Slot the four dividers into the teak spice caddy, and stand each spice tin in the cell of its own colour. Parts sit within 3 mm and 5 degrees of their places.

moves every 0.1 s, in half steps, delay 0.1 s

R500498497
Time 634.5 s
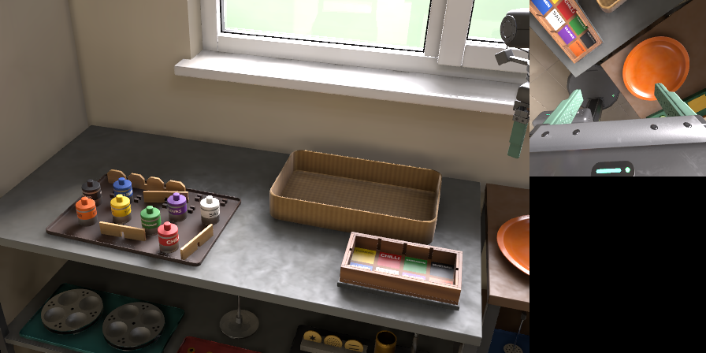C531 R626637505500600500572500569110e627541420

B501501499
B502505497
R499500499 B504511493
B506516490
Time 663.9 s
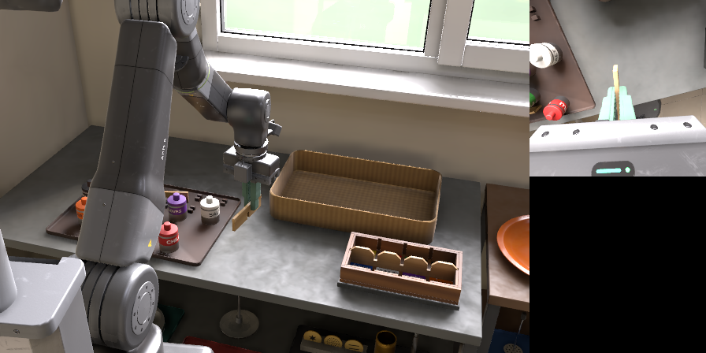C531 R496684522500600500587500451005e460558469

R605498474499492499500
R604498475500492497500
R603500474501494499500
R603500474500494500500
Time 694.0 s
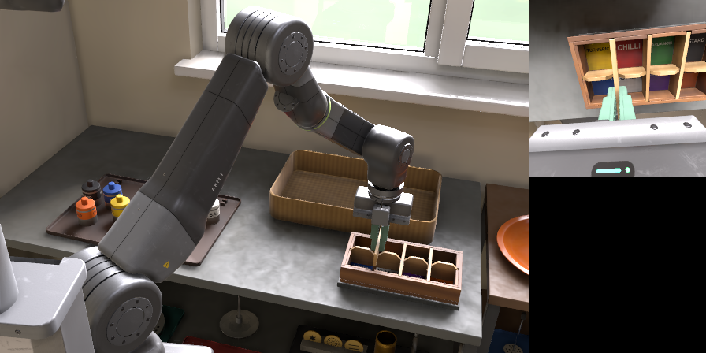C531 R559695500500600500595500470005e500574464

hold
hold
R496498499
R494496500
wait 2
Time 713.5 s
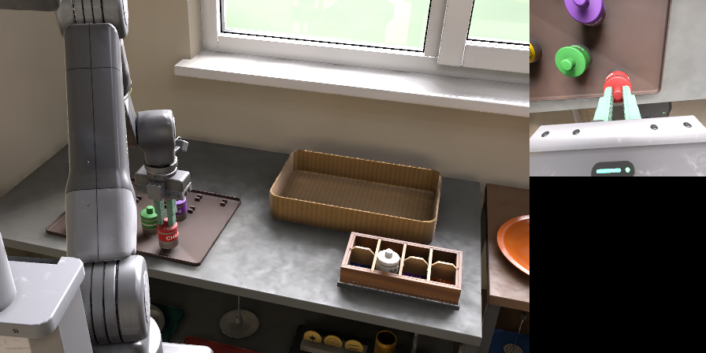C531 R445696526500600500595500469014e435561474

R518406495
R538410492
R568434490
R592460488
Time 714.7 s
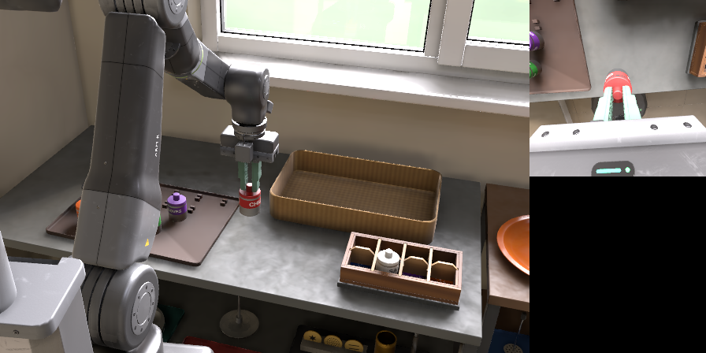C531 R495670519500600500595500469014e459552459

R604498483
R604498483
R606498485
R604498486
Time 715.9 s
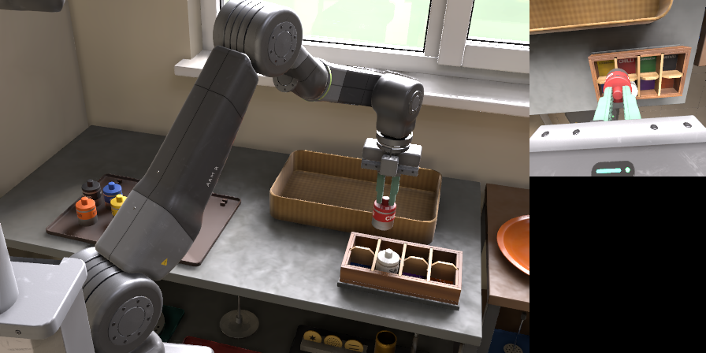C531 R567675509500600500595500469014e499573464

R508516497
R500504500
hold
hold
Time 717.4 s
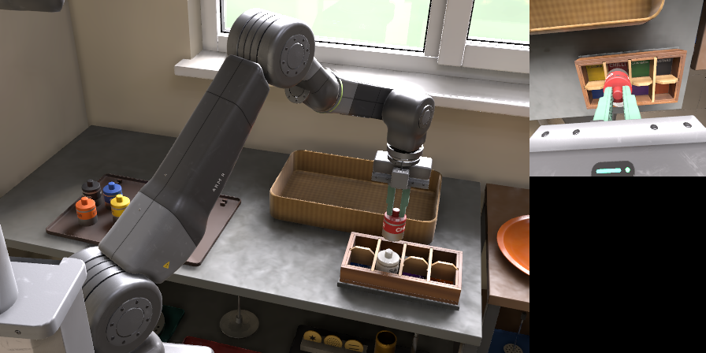C531 R569681509500600500595500469014e502576466

R497538497
R499532499
R499530499
R499532499
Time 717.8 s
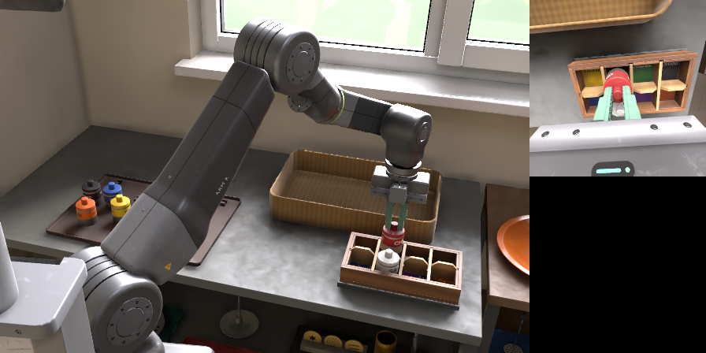C531 R569689509500600500595500469014e503579467

R497528497
R497522497
hold
R497502500
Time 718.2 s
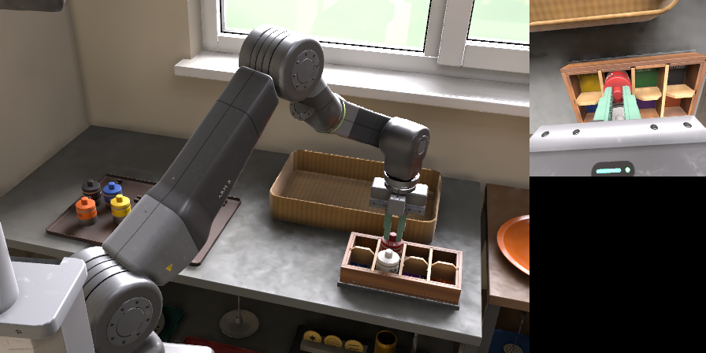C531 R569696509500600500595500469014e505582469

hold
hold
R499500499500498500520
hold
hold
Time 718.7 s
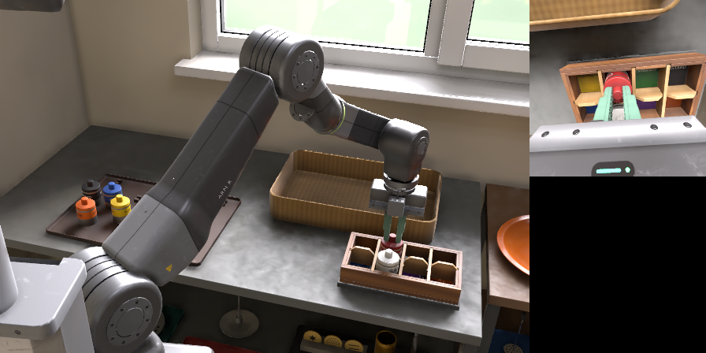C531 R569696509500600500595500470014e505582469

hold
hold
hold
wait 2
R499478499
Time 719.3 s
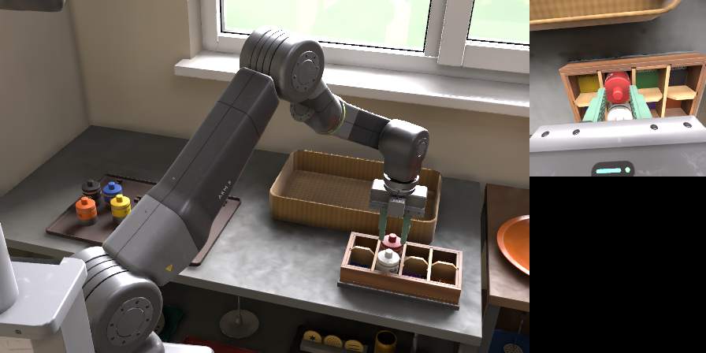C531 R569696509500600500595500470034e505582469

R493458502
R464452512
R433456524
R412468532
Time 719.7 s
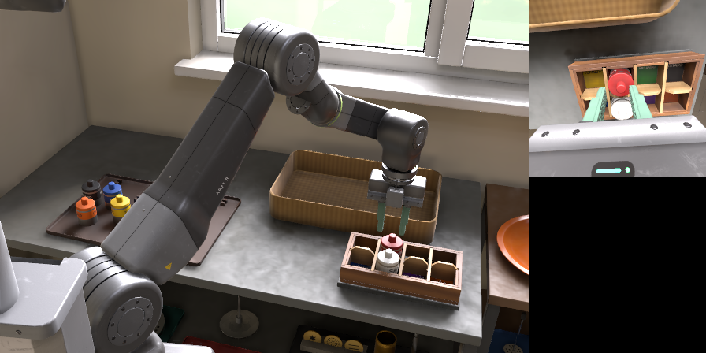C531 R563688511500600500595500470034e498575468

R400484535
R396494536
R398496538
R399498536
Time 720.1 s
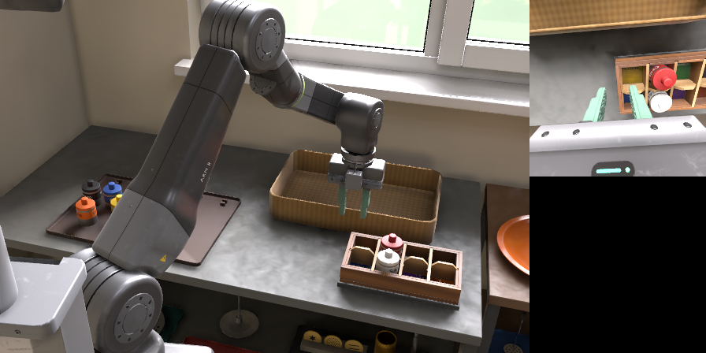C531 R545685518501600500595499470034e488570470

R399498536
R396498536
R396498536
R398498538
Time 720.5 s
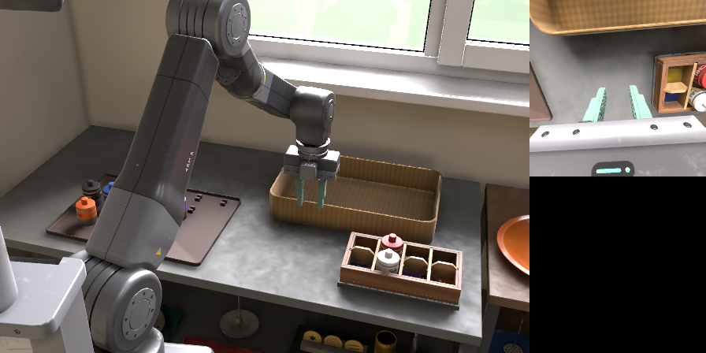C531 R522685527501600500595499470034e476566473

R398498538
R399498536
R399498536
R399498536
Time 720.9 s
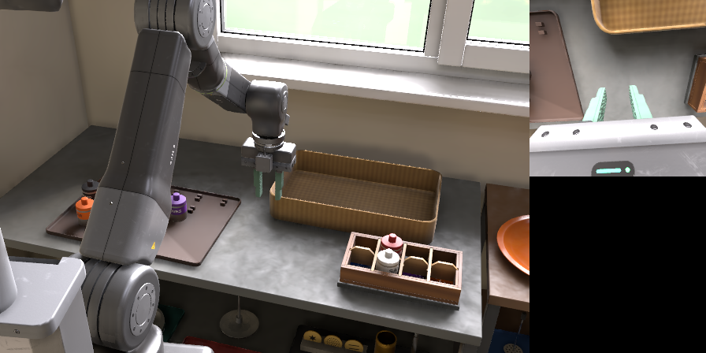C531 R500685536501600500595499470034e464565476

R398498538
R398498538
R399500536
R399504536
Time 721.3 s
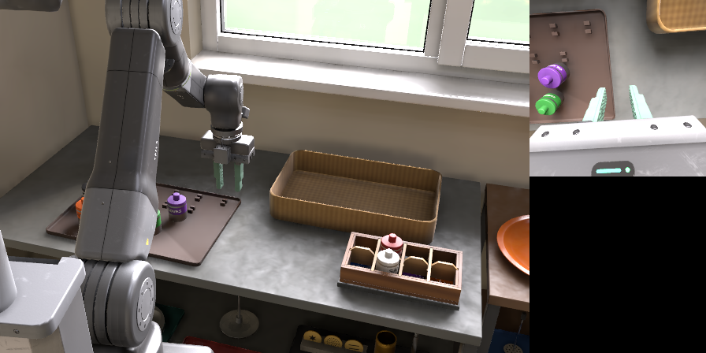C531 R474685546501600500595499470034e449566480

R400508538
R406516535
R416524530
R442532520
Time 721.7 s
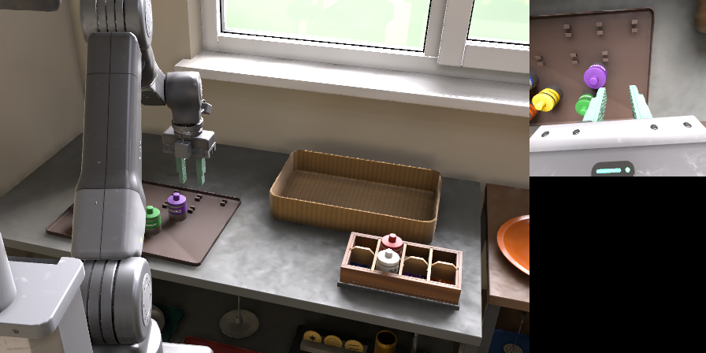C531 R453688554501600500595499470034e438571485

R472532509
R492520503
hold
hold
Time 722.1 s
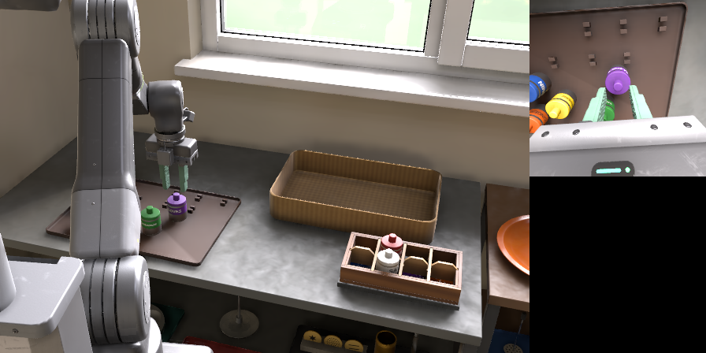C531 R447694557501600500595499470034e436574488

hold
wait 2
R503498497
R506500497
R503500497
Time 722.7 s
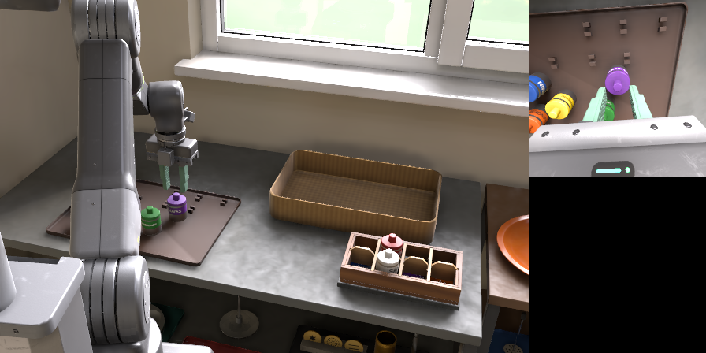C531 R447694557501600500595500470034e436574488

hold
hold
R500510500
R499520501
R497526500
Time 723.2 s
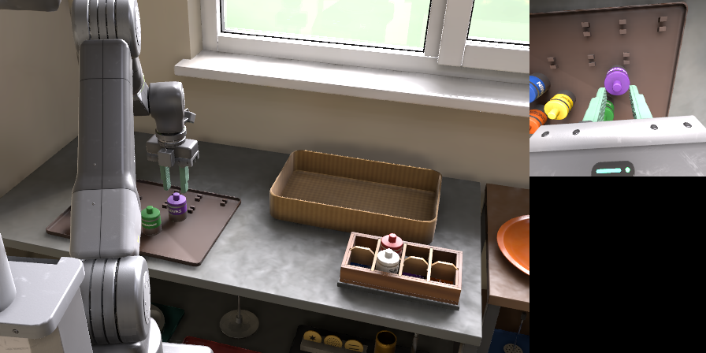C531 R447696557500600500595499470034e436575489

R499522499
R500514497
hold
R501498499
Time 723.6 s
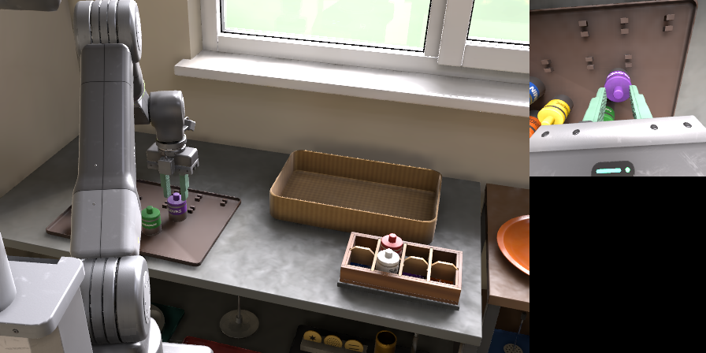C531 R447700557501600500595499470034e436577491

R501496499501502501466
hold
R500498497500500500500
hold
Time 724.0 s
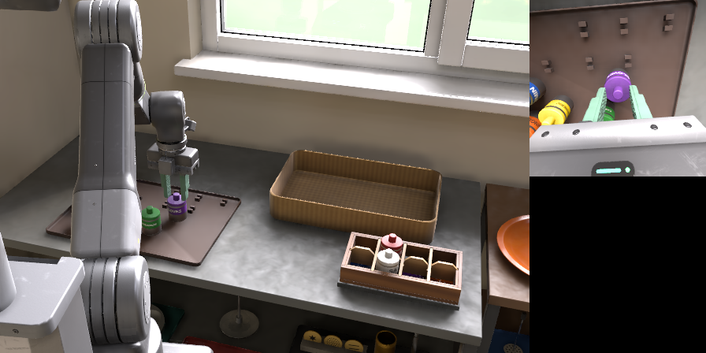C531 R447700557500600500595500469030e436577490

hold
hold
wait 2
R501482499
R501460499
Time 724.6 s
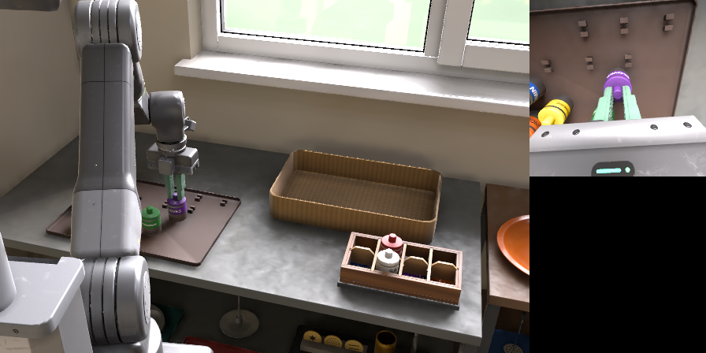C531 R447698557500600500595500470014e436576490

R501432499
R503414497
R515406490
R535412481
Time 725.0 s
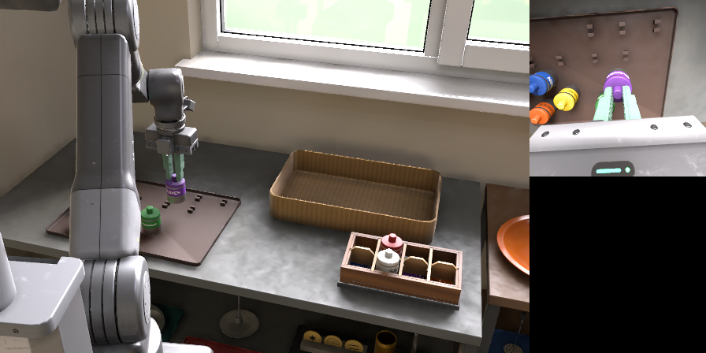C531 R448681556500600500595500470014e437567482

R560434469
R581460459
R594480454
R595490453
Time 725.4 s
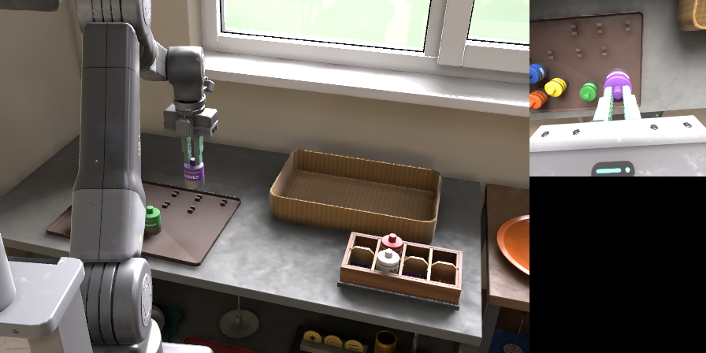C531 R465671548500600500595500470014e446560474

R594494451
R594498451
R595498453
R596498451
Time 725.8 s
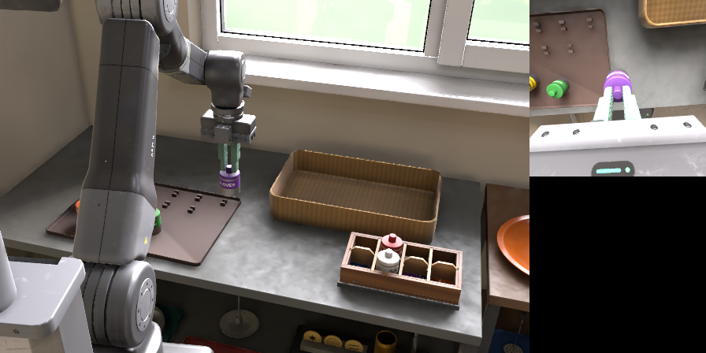C531 R483671539500600500595500470014e453558470

R595498453
R594498451
R594498451
R594498451
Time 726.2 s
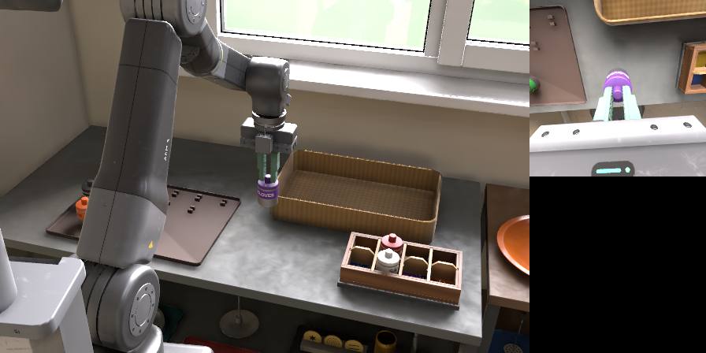C531 R507671527500600500595500470014e465557465

R592498453
R592498453
R595498453
R595500453
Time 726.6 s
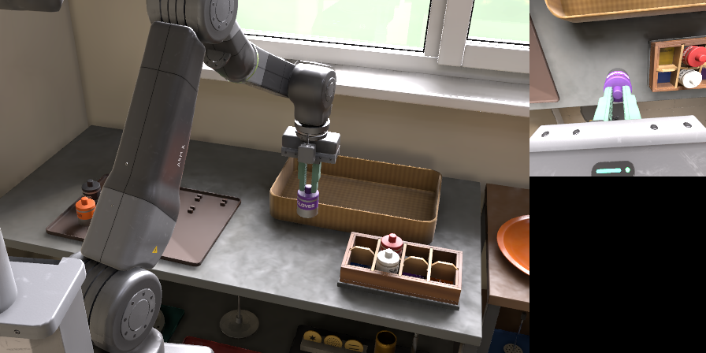C531 R526671517500600500595500470014e473558462

R592500453
R592496453
R592498453
R592500453
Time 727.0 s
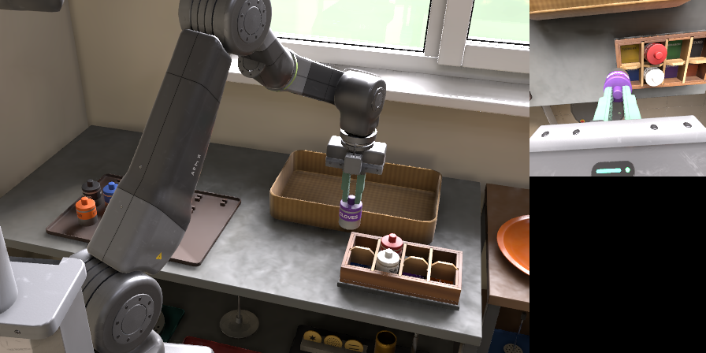C531 R550671506500600500595500470014e488562459

R592502453
R592504453
R587512456
R577518460
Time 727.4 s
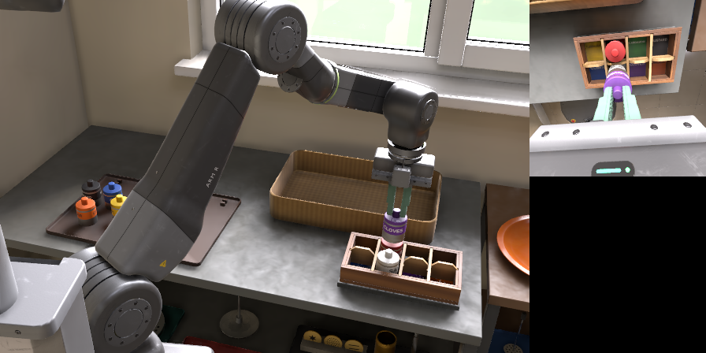C531 R568672496500600500595500470014e497566457

R552526472
R524528484
R506518494
hold
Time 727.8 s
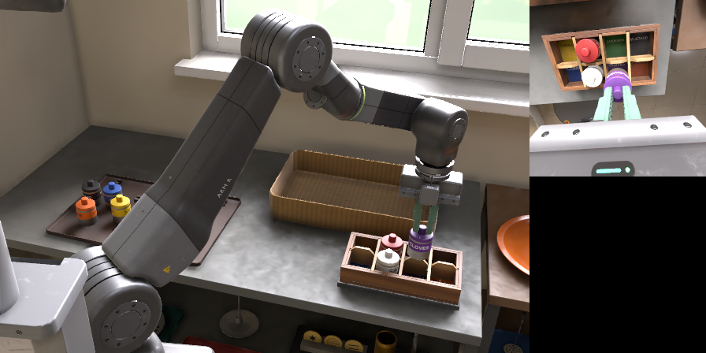C531 R578678491500600500595500470014e506572456

hold
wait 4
R496496499
hold
hold
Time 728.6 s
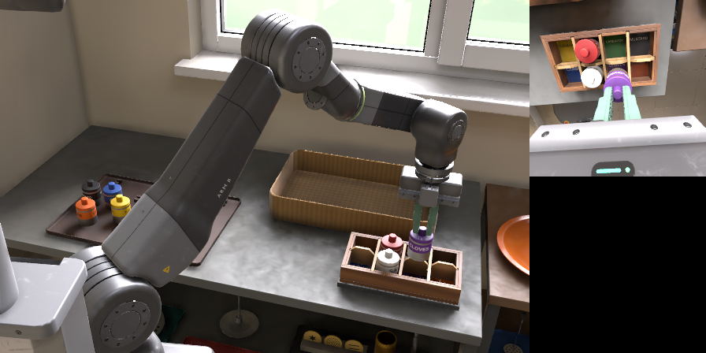C531 R578678491500600500595500469014e506572456

hold
R496510499
R496522499
R497530497
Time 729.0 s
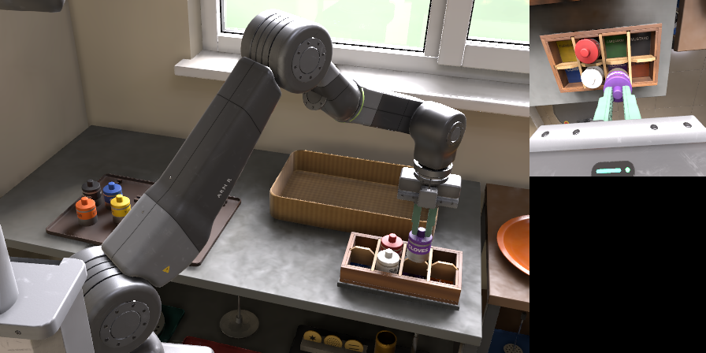C531 R578680491500600500595500469014e506573456

R497534497
R497534497
R499530499
R499530499
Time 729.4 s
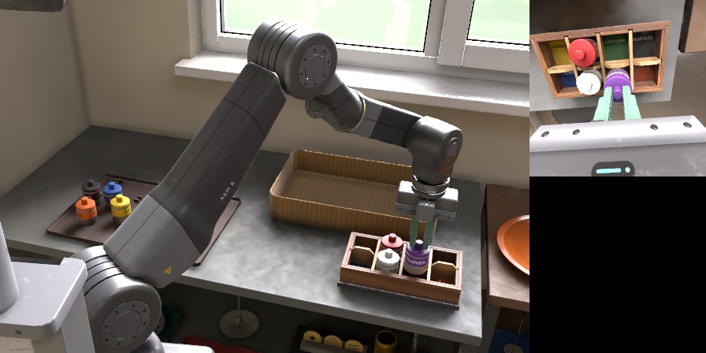C531 R578689491500600500595500470014e509577459

R499532499
R499528499
R499522499
R499510499
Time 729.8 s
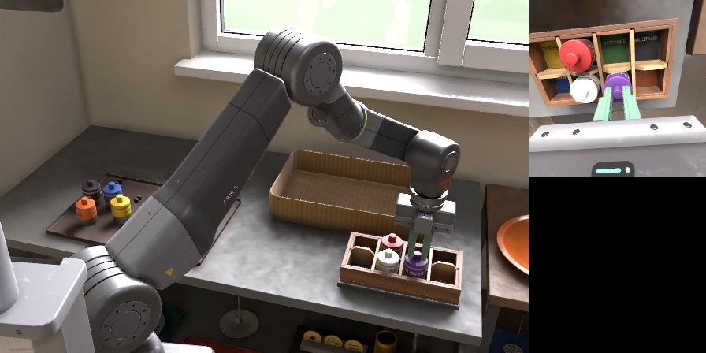C531 R578695491500600500595500470014e510579460

hold
hold
R496500499500500500520
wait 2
R499498499
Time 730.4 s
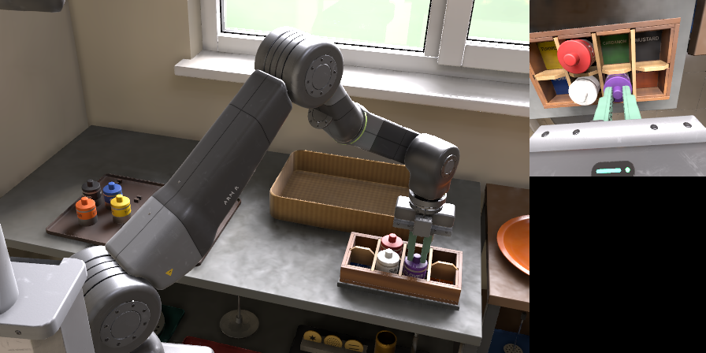C531 R577696491500600500595500469022e511580460

hold
hold
R499498499
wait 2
R496478499
R490460502
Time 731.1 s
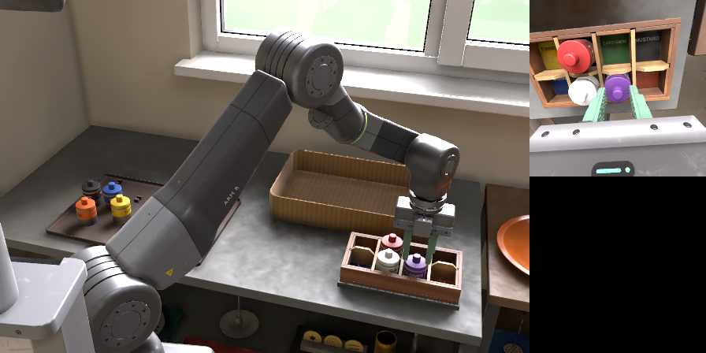C531 R578696491500600500595500469034e511580460

R462454511
R431460520
R410470528
R400484532
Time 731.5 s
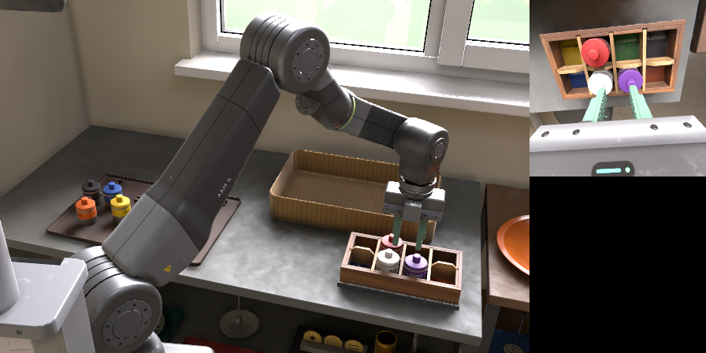C531 R570687494500600500595500469034e504573459

R399494533
R399496533
R397498532
R396498534
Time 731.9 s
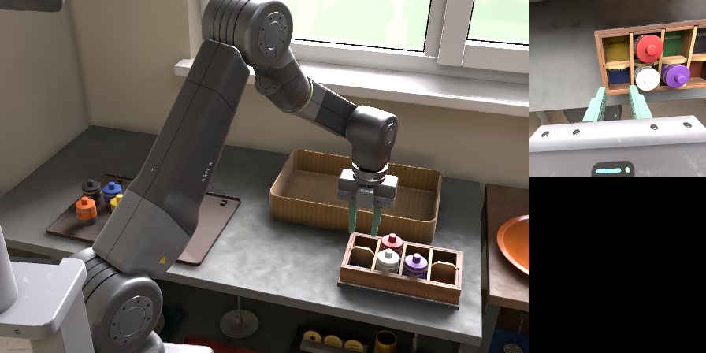C531 R548685502500600500595500470034e491565462

R396498534
R397498532
R397498532
R397498532
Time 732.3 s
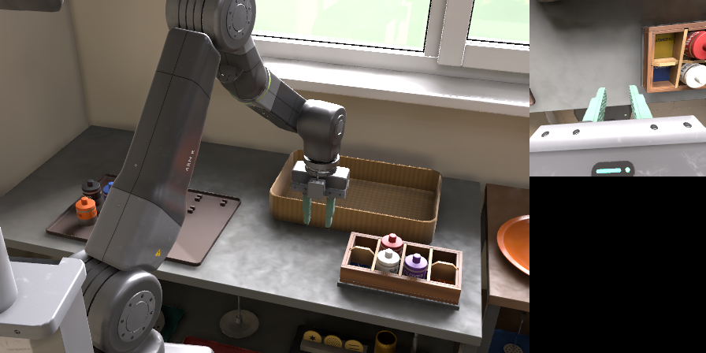C531 R522685511500600500595500469034e475560465

R399498533
R399498533
R397498532
R396498534
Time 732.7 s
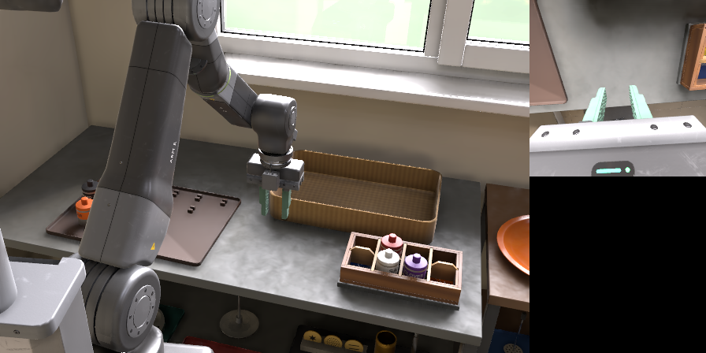C531 R503685518500600500595500469034e466558467

R399500533
R399500533
R399498533
R397498532
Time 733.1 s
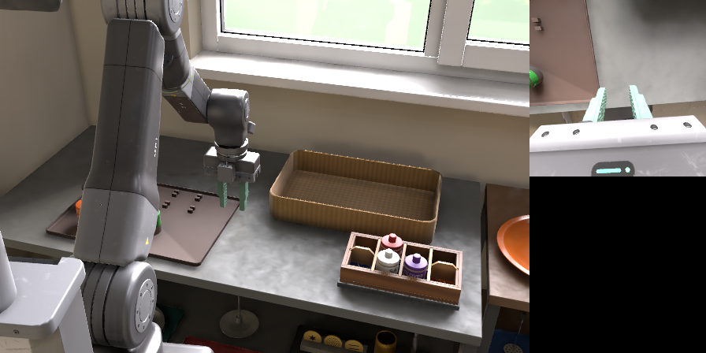C531 R480685526500600500595500469034e453558470

R399500531
R399500533
R400502535
R400508532
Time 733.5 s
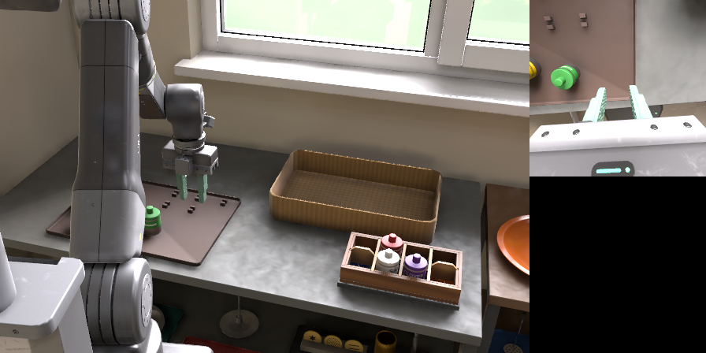C531 R457685534501600500595500469034e442559472

R407518530
R416524527
R444530518
R472532509
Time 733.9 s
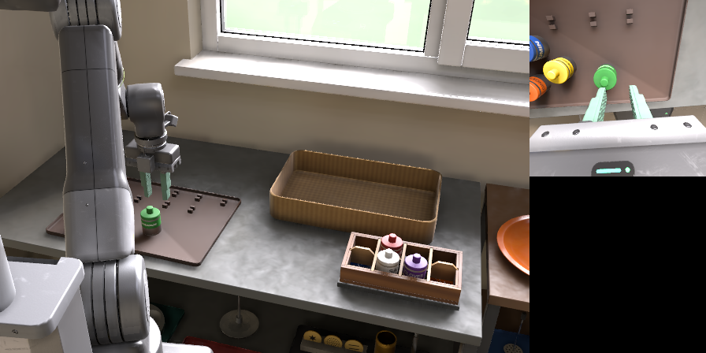C531 R437689541501600500595499469034e431564477

R492520500
hold
hold
hold
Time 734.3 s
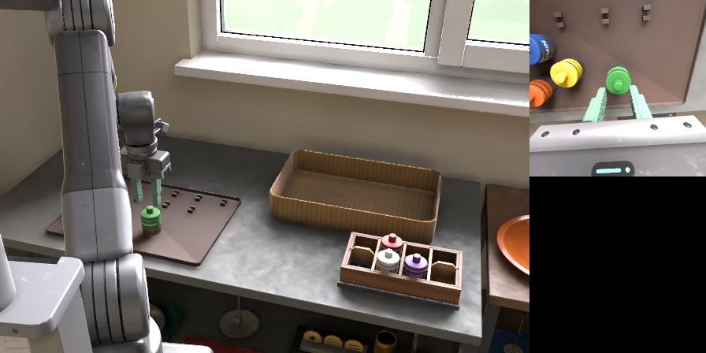C531 R433694542500600500595500469034e428567480

hold
hold
R504500498
hold
hold
